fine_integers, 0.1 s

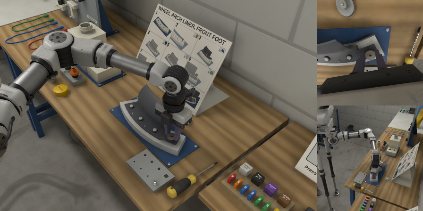R 661 -301 60, 0 1 -100, -21 -98 -1, 29. Base. Camera 1 -598 814, 67 35 -66, 46 -89 0
66066,-30058,6017,-31138,3377,-1,2883,0,0,0

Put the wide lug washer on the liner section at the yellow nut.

66058,-30050,5049,-31150,3373,-15,44,6,-4,0
